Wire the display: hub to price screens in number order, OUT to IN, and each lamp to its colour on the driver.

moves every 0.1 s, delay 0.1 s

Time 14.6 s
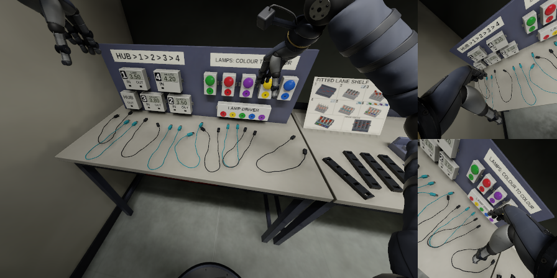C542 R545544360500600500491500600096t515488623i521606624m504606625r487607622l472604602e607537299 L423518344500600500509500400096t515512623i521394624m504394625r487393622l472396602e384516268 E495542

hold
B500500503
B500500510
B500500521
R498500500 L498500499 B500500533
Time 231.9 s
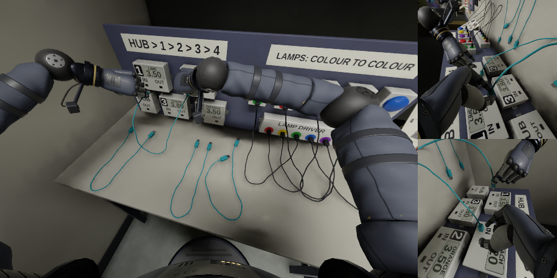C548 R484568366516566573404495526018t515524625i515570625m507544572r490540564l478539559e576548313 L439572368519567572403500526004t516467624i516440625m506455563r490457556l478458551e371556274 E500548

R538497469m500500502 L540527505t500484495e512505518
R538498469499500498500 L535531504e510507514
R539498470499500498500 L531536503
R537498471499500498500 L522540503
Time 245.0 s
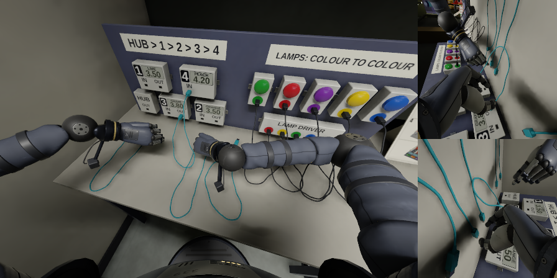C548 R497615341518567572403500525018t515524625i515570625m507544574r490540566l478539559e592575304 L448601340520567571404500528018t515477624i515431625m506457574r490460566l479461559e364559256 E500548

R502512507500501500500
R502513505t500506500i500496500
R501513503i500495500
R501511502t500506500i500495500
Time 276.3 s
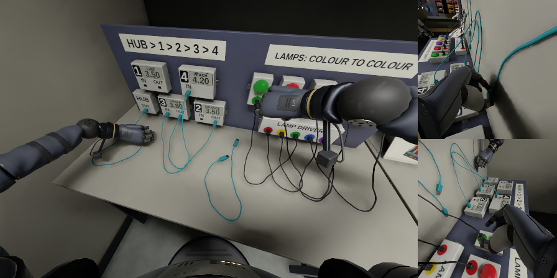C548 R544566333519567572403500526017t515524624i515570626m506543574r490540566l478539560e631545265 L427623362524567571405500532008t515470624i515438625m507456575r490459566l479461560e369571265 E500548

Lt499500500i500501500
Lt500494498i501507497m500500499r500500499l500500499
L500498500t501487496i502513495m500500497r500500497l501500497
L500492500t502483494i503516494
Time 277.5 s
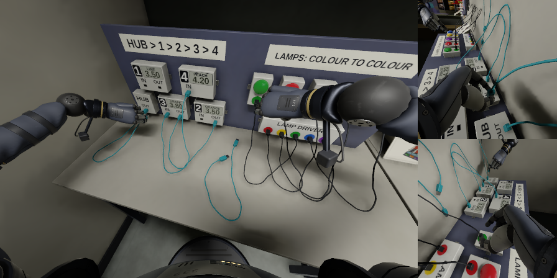C548 R544566333519567572403500526017t515524624i515570626m506543574r490540566l478539560e631545265 L425598367522567571404500529004t515467624i516441625m507456567r490459558l479460553e369564268 E500548

L496460524500498500500
L497465525500498500500m500500497r500499499l500499499
L499471525
L502481523500499500500
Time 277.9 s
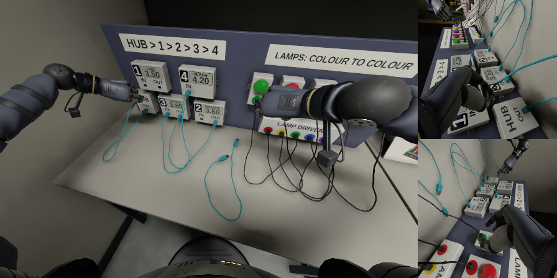C548 R544566333519567572403500526017t515524624i515570626m506543574r490540566l478539560e631545265 L423581378520567572404500526004t515467624i516441625m507456564r490459557l478459552e374559278 E500548

L503491518
L502497510
hold
hold
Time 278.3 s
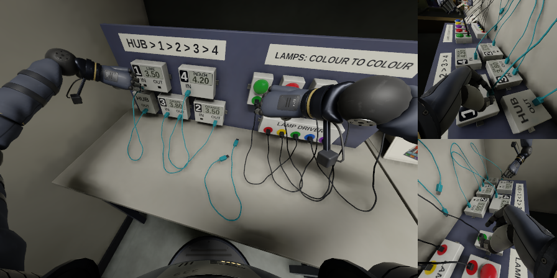C548 R544566333519567572403500526017t515524624i515570626m506543574r490540566l478539560e631545265 L424575385519567572403500526004t515467624i516441625m507456563r490458556l478459551e379557285 E500548

hold
L500501502500500499500
L501501504499500498500
L502501505499500498500
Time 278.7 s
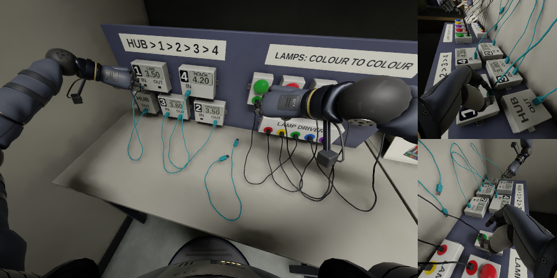C548 R544566333519567572403500526017t515524624i515570626m506543574r490540566l478539560e631545265 L424575386519567572403501526004t515467624i516441625m507456563r490458556l478459551e379558285 E500548

L502500506
L501500505
L501499505e503496503
L500500505
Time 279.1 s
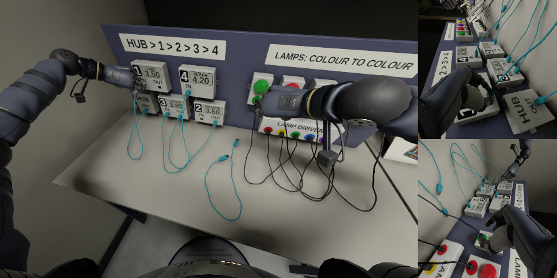C548 R544566333519567572403500526017t515524624i515570626m506543574r490540566l478539560e631545265 L425576388521567571403503526004t515467624i516441625m507456563r490458556l478459551e381558287 E500548

L500500505
hold
hold
hold
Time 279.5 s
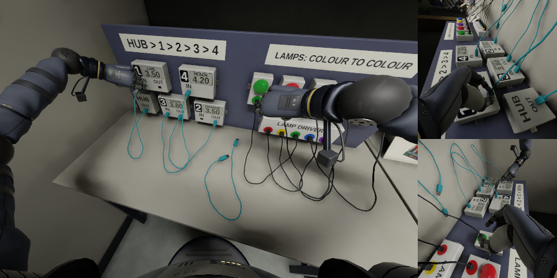C548 R544566333519567572403500526017t515524624i515570626m506543574r490540566l478539560e631545265 L425575390521567571403503526004t516467624i516441625m507456563r490458556l478459551e382557289 E500548

L500501505t503475490i505524489m500499501r500499500
L500501508t505466484i507533482
L501501510
L501502510t504466484i507533482m500500499
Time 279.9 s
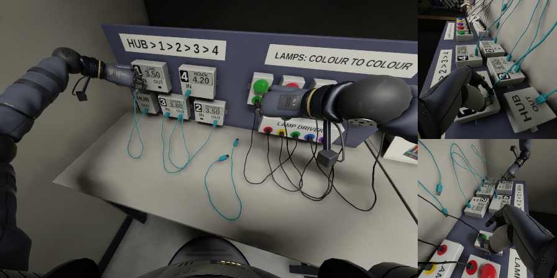C548 R544566333519567572403500526017t515524624i515570626m506543574r490540566l478539560e631545266 L425576391521567571404503526003t516467624i516442625m507455564r490457556l478459551e383557290 E500548

L500501510r500500499
L500502512
L500503514
L499503516
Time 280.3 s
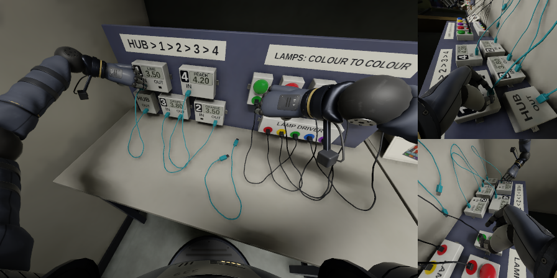C548 R544566333519566572403500526017t515524624i515570626m506543574r490540566l478539560e631545266 L425575393521568570404503527003t517466623i516441625m507455563r490457556l478459551e385557293 E500548

L499503518
L500504518
L498504518
L498504520i506536480
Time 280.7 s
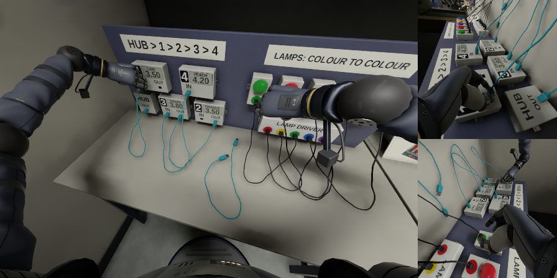C548 R544565334519566572403500526017t515524624i515570626m506543574r490540566l478539560e631545267 L425575395522568570404503527002t518464623i517440625m507455563r490457556l478459551e387556295 E500548

L498504520
hold
L500505519
hold
L500505517
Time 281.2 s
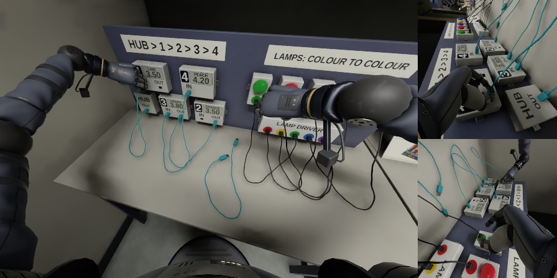C548 R544565334519566573403500526017t515524624i515570626m506543574r490540566l478539560e631545267 L425575395522568570404503528001t520462622i518438626m507455563r490457556l478459551e388556297 E500548

L500505511
L501504505
L500503498
L500503494
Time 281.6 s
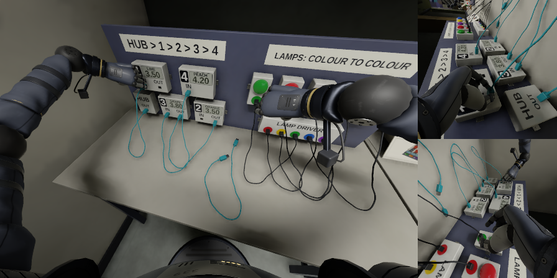C548 R544566333519567572403500526017t515524624i515570626m506543574r490540566l478539560e631545266 L425575393521567571404503526002t518463623i517438625m507455563r490457556l478459551e386557293 E500548

L500502494
Lt504468483i506536481
R499499499 L499500496
hold
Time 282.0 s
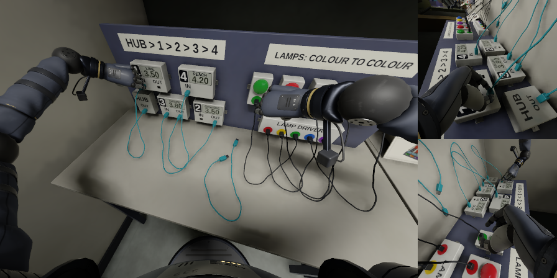C548 R544566333519567572403500526017t515524624i515570626m506543574r490540566l478539560e631545265 L425576391521567571403503525002t516465623i516440625m507455562r490457556l478459551e383557289 E500548

hold
Re501493497
Re500488496 L499500496
R500499498e500485494
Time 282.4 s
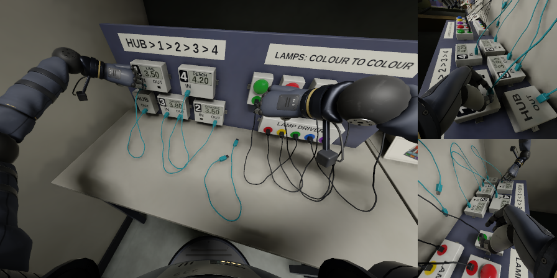C548 R544566333519567572403500526017t515524624i515570626m506543574r490540566l478539560e631544265 L425576391521567571403503525002t515465623i516440625m507455562r490457556l478459551e383558289 E500548

Re499484494 Lt506467483i507535481
Re500485494 L499500496
R500499498e499485494
Re498484494 L499500496
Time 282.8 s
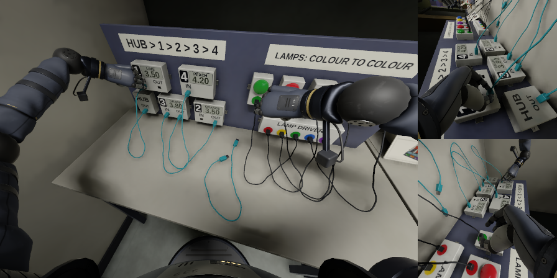C548 R544566333519567572403500526017t515524624i515570626m506543574r490540566l478539560e631538262 L425576391521567571403503525002t515465623i516440625m507455562r490457556l478459551e383558289 E500548

Re498484494
Re497484495
Re497483494
hold
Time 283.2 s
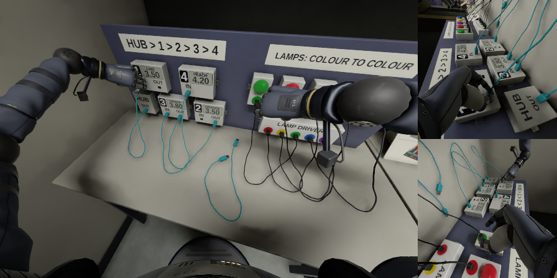C548 R544566333519567572403500526017t515524624i515570626m506543574r490540566l478539560e630531259 L425576391521567571403503525002t515465623i516440625m507455562r490457556l478459551e383558289 E500548

Re498494498
hold
hold
L500499499500500500500t507467483i507534482
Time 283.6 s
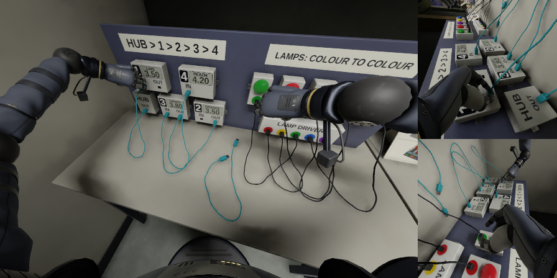C548 R544566333519567572403500526017t515524624i515570626m506543574r490540566l478539560e629527258 L425576391521567571403503525002t515465623i516440625m507455562r490457556l478459551e383557289 E500548

hold
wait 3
L500499499
hold
hold
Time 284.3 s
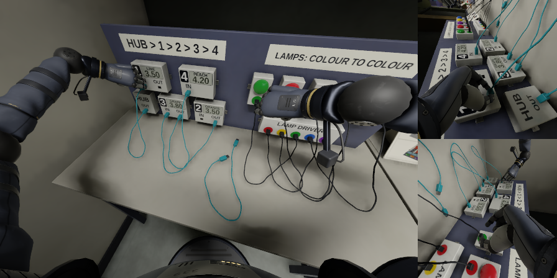C548 R544566333519567572403500526017t515524624i515570626m506543574r490540566l478539560e630527259 L425576392521567571403503526002t516465623i516440625m507455562r490457556l478459551e384558290 E500548

L500500499
Lt504477490i504524490
Lt501494498i501506498
Lt500501500i499499500
Lt499502500i498498500
Lt500503500i499497500
Lt500504500i499496500m500500501r500500501l500500501
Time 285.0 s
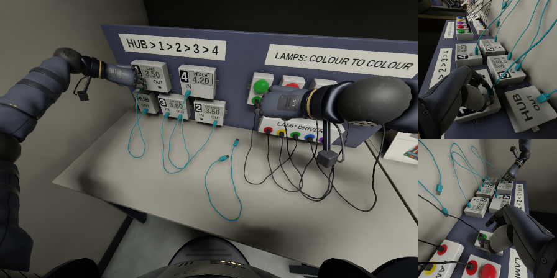C548 R544566333519567572403500526017t515524624i515570626m506543574r490540566l478539560e630528259 L425576391521567571403503525006t516468624i516437626m507455562r490457556l478459551e384558290 E500548

Lt499504500m500501505r500500503
Li499499500m499501506r500501503l501502505
R499501500 L499497498t499506501i500496500m500503506r500502506l500501503
R495506499500501500500 L497492492m499500506r500501504l501502505
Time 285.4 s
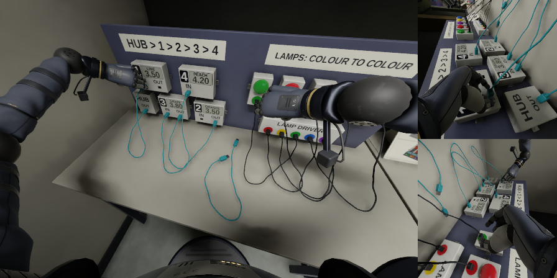C548 R544566333519567572403500526017t515524624i515570626m506543574r490540566l478539560e630528259 L425576391521567571403503525012t515472624i515434626m507456567r490458559l478460554e384558290 E500548

R491510499500504499500 L493486483500500501500r500500504l501501504
R489510504500510499500 L485482473m500499504r500500502l501501504
R487509507500515500500 L479482465501500501500r500500502l500500502
R486509506500517500500 L475487462r500500502
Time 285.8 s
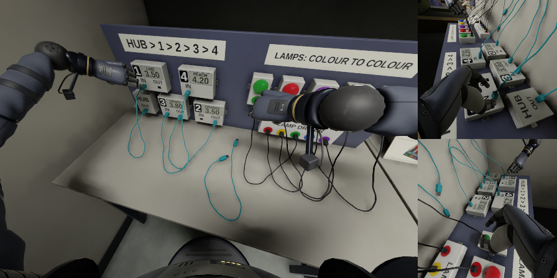C548 R540570334527567569407501536017t515524624i515570626m506543574r490540566l478539560e626524265 L421569383520567572403501525018t515476625i515430626m506457573r490459564l479461559e378556284 E500548

R485510503500518500500 L476492465500500501500r500500502
R486512499500518500500e461481537 L481495473r500501501e485495474
R488514495501518500500e459483535 L488497482
R491515492501519500500e458487532 L494499491
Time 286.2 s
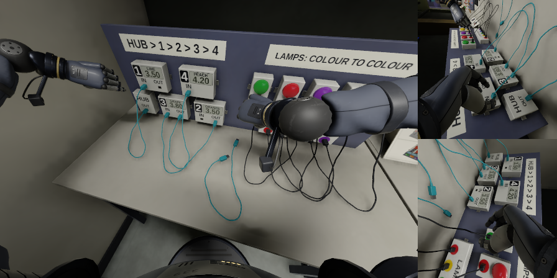C548 R535575334544567560419501559017t515524624i515570626m506543574r490540566l478539560e612516281 L412566369519567572403500525018t515476625i515430626m507457574r490459566l479461559e370555271 E500548

R492514491500519500500
R491513495500519500500
R489512499500518500500
R488512500500518500500 L500499500500500501500
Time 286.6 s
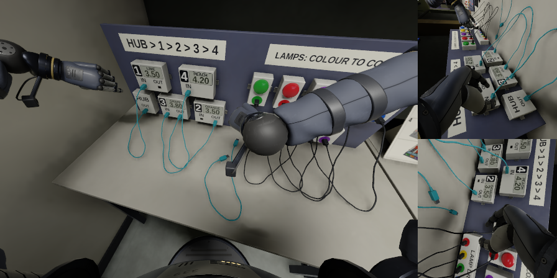C548 R532581331559567546439500579017t515524624i515570626m506543574r490540566l478539560e594512294 L411566368519567572403500525018t515476625i515430626m507457574r490460566l479461559e368555268 E500548

R487515499500517500500
R480524497500511500500e455511522 L501500500
R473533496500505500500
R468539495
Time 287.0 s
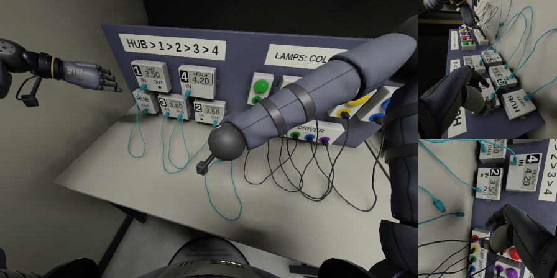C548 R525590330567567533456500590017t515524624i515570626m506543574r490540566l478539560e575516304 L411566368518567572403499525018t515476625i515430626m507457574r490460566l479461559e368555268 E500548

R468541495
R471541496e459529513
R477537497
R485530499
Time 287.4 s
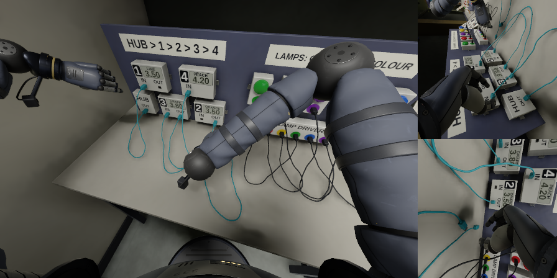C548 R512607328567567532457500590017t515524624i515570626m506543574r490540566l478539560e556528312 L411566368518567572403499525018t515476625i515430626m507457574r490460566l479461559e368554268 E500548

R493521501
R498510501
hold
R500500500
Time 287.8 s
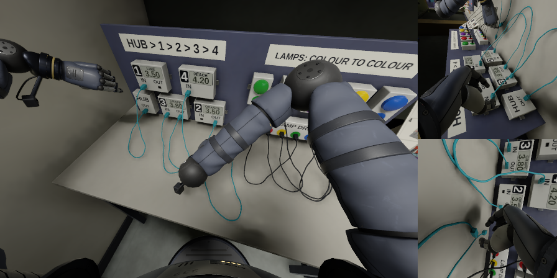C548 R508615328567567532456500590017t515524624i515570626m506543574r490540566l478539560e549535313 L411566368518567572403499525018t515476625i515430626m507457574r490460566l479461559e368555268 E500548

hold
R501501500
R504505501
R506509502
R506512503
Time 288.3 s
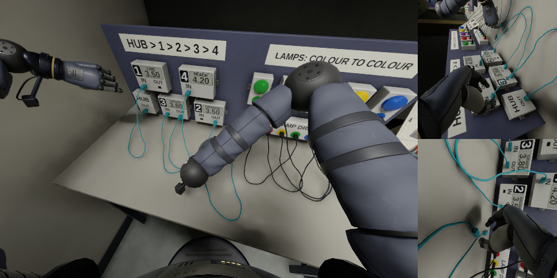C548 R509616329567567532456500590017t515524624i515570626m506543574r490540566l478539560e550536314 L411566368518567572403499525018t515476625i515430626m507457574r490460566l479461559e368555268 E500548

R506514503t500504501i500494500
R504513502500499500500
R502511500t500504500i500494500
R500506500t500506500i501494500
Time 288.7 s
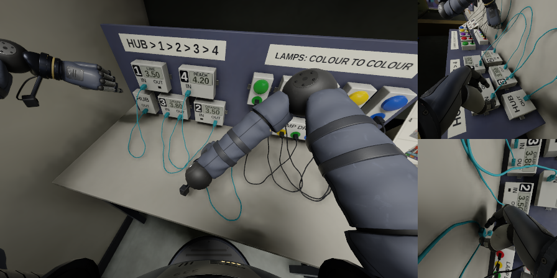C548 R511622330567567533456500590012t515527625i515565626m506543574r490540566l478539560e550539314 L411566368518567572403499525018t515476625i515430626m507457574r490460566l479461559e368555268 E500548

Rt500506500i501494500
Rt500505500i501494500
Rt500502499
Rt501508497i501492497m500500499r500500499l500500499
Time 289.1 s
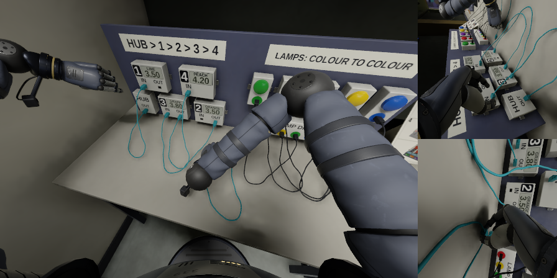C548 R511623330567567533456500590005t515532625i516561626m506543574r490540566l478539560e550540314 L411566368518567572403499525018t515476625i515430626m507457574r490460566l479461559e368555268 E500548

Rt501514495i502486494m500500497r500500497l501500497
R500497500t502519494i503483493e498495499
R499489500t501518494m500500497r500500497l501501497
R497481502500499500500m500500497r500500497l501500498
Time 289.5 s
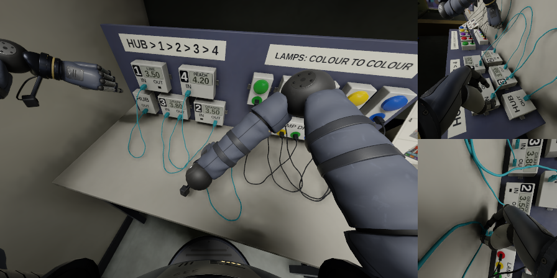C548 R511622330567567533456500590003t515533624i517559625m506543572r490540563l479539557e550540314 L411566368518567572403499525018t515476625i515430626m507457574r490460566l479461559e368555268 E500548

R492473505500494500500m500500497l500500498
R486470509500488500500t502517495m500500497r500500497l500500498
R480471513500484500500
R477473516500483500500t503517495m500500497r500501497l500501498e515489497
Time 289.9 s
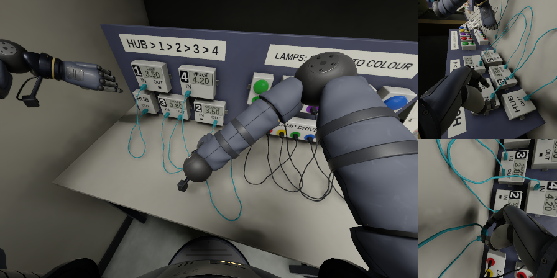C548 R506610333562567541445500583003t514533624i517559625m506543568r490540560l479540554e552532313 L411566368518567572403499525018t515476625i515430626m507457574r490460566l479461559e368555268 E500548

R474476519500482500500e515494498
R473480521500482500500t504517494m500500497r500501498l500501498e511491497
R472482522500482500500e506489496
R473486523500482500500
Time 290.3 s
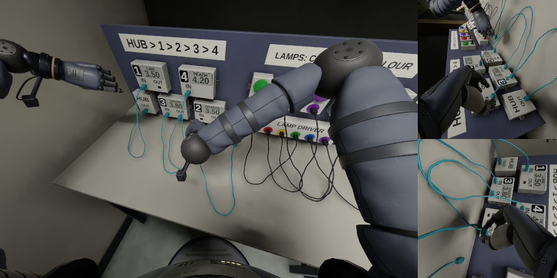C548 R494600342550567556425501566003t515533624i517559625m506544565r490541558l478541552e557527311 L411566368518567572403499525018t515476625i515430626m507457574r490460566l479461559e368554268 E500548

R475492526501482501500m500501499r500501499l500501499
R480502529500482501500
R490516529500482501500e521527507
R500526528500483501500m500501499r500501499e528535507
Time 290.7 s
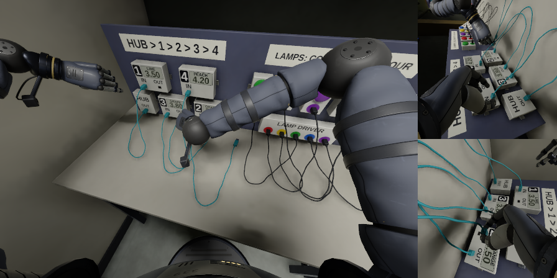C548 R484599354533566567410501544004t515533624i517559625m506544563r490542557l478542551e560526311 L411566368518567572403499525018t515476625i515430626m507457574r490460566l479461559e368555268 E500548

R508530527500485501500t501517494i501483493e529539505
R510525526500488500500e524531502
R509516523e512519501
R505508518e505506500
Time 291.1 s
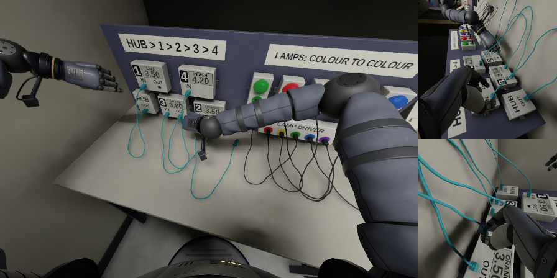C548 R486609366520566572403501525004t514533624i516559625m506545563r490543556l478542551e570541313 L411566368518567572403499525018t515476625i515430626m507457574r490460566l479461559e368554268 E500548

R502502509
R501501502
hold
hold
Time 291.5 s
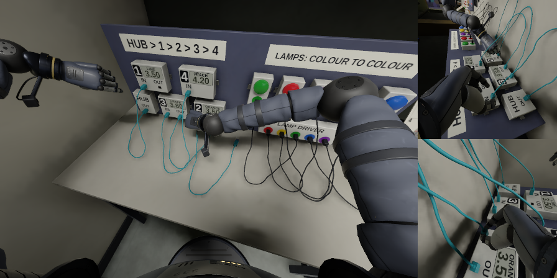C548 R487611369519566572403501525004t514533624i516559625m506545563r490543556l478542551e572542313 L411566368518567572403499525018t515476625i515430626m507457574r490460566l479461559e368555268 E500548

R501501502501500503500
R501502503501500505500
R502501505501500504500
R502499506
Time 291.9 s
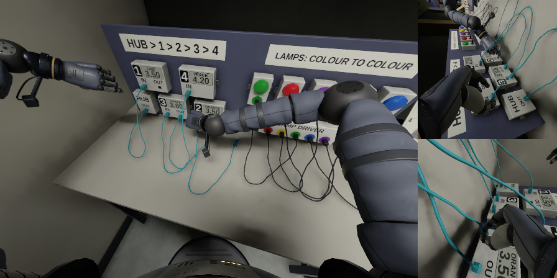C548 R487611370516567573403496525004t514533624i516559625m506545563r490543556l478542551e573545313 L411566368518567572403499525018t515476625i515430626m507457574r490460566l479461559e368555268 E500548

R502500505
R502500504
R503500504
R503500505
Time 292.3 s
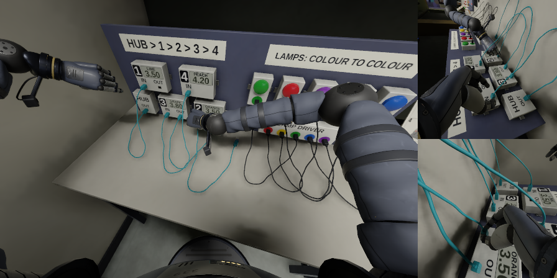C548 R488611372516566573403495525004t514533624i516559625m506545563r490543556l478542551e574546313 L411566368518567572403499525018t515476625i515430626m507457574r490460566l479461559e369555268 E500548

hold
hold
R504500505t503521492i504480492
R505500508t504532486i506469485m500500501
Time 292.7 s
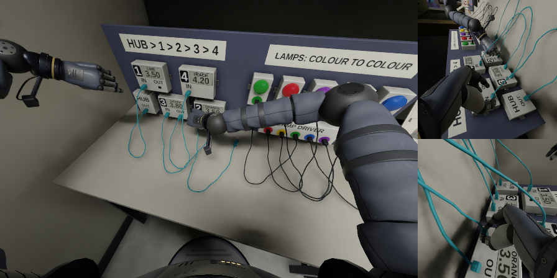C548 R488611373515567573403495525004t515533624i516559625m506545563r490543556l478542551e574546313 L411566368518567572403499525018t515476625i515430626m507457574r490460566l479461559e368555269 E500548

R506500509t504536482i506466481
R506500510i505465480
R506501511
R508501512m500500499
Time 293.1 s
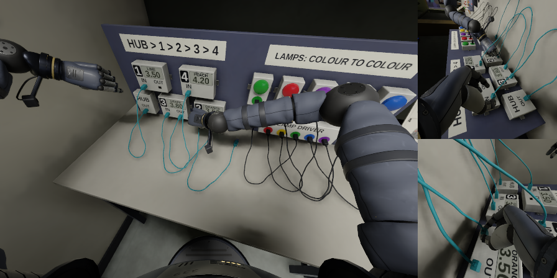C548 R489611374515567573403495524003t515534624i517559625m506545563r490543556l478542551e575546313 L411566368518567572403499525018t515476625i515430626m507457574r490460566l479461559e369555269 E500548

R509501513
R510501515
R511501517
R512501518
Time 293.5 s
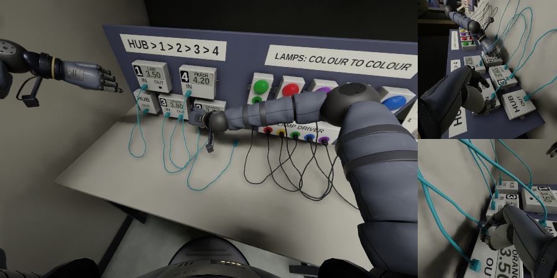C548 R489611375514567573403495523003t516534624i516559625m506545562r490543556l478542551e576546314 L411566368518567572403499525018t515476625i515430626m507457574r490460566l479461559e369555269 E500548

R514502520
R514502521
R514503518
hold
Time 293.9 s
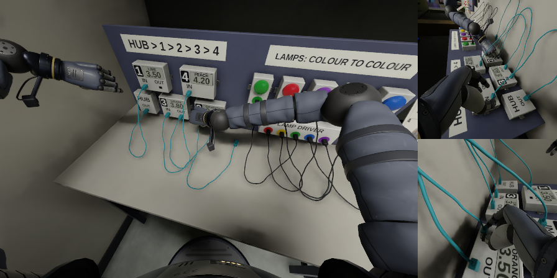C548 R490611377513567573403495523002t517536623i516560625m506545562r490543556l478542551e576546314 L411566368518566572403499525018t515476625i515430626m507457574r490460566l479461559e369555270 E500548

hold
R510503512
R506502506
R502502501e499499500
R500502496e496499501
